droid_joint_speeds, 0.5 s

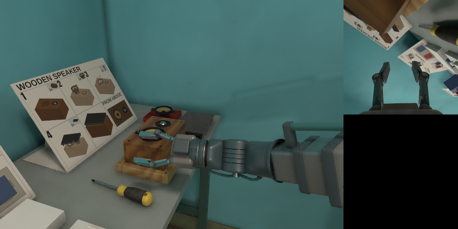R joints 26 70 28 28 114 -35 17, 711 -194 140, 99 10 -6, -11 73 -68, 55. Torso joints 620. Base. Camera 438 286 466, 34 -85 -40, -93 -37 -1

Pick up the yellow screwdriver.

[-0.25, -0.21, -0.009, -0.009, 1.03, 0.36, 0.22, 0.43, 0.000, 0.000, 0.000, 0.000]
